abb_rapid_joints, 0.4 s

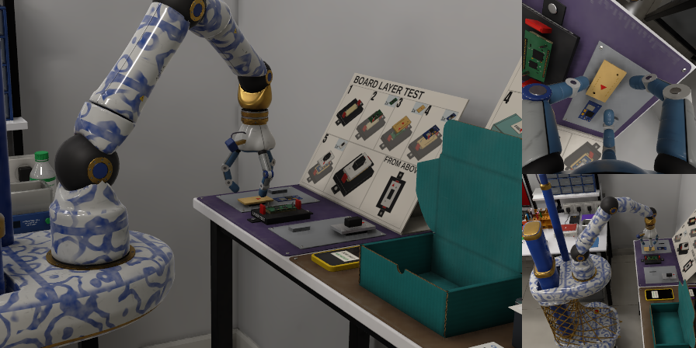R joints -3 31 21 98 -13 53 -55, 510 150 38, 0 0 -100, 11 99 0, 65, tips 0 -40 142, 35 20 143, -35 20 142. Torso joints 475. Camera -503 -1417 558, 53 81 -25, 84 -55 1
MoveAbsJ [-2.8,30.8,20.7,98.5,-13.1,53.3,-54.9], vmax, fine, tool0;
g_MoveTo 64.6;
Set_thumb [0.0,-39.9,141.9];
Set_index [35.1,20.5,142.5];
Set_middle [-35.0,20.0,141.7];
Set_torso [474.9];

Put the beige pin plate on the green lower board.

MoveAbsJ [-3.4,32.9,20.1,99.4,-14.1,50.2,-54.1], vmax, fine, tool0;
g_MoveTo 64.7;
Set_thumb [0.0,-40.4,142.2];
Set_index [35.5,20.5,142.9];
Set_middle [-34.9,20.0,141.8];
